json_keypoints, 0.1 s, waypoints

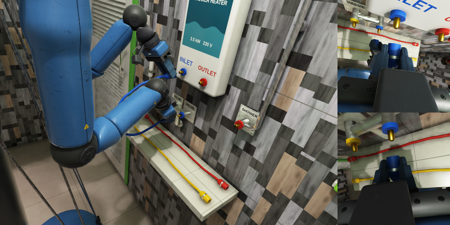R 491 -38 173, 56 27 -78, 2 -95 -31, 23. L 461 -40 372, 58 -21 -79, 2 -96 28, 22. Base. Camera -13 -624 627, 57 67 -49, 80 -58 13
{"right": {"points": [423.6, -70.5, 266.7, 490.8, -18.2, 179.6, 491.7, -58.6, 166.4]}, "left": {"points": [391.3, -14.2, 466.2, 461.4, -60.2, 377.8, 460.5, -19.4, 366.0]}, "base": [0.0, 0.0, 0.000]}

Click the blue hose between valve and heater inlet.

{"right": {"points": [434.2, -74.0, 270.6, 501.7, -33.2, 179.7, 501.9, -52.2, 173.5]}, "left": {"points": [401.9, -9.7, 470.5, 471.7, -44.7, 378.9, 471.2, -25.5, 373.3]}, "base": [0.1, -0.2, 0.000]}
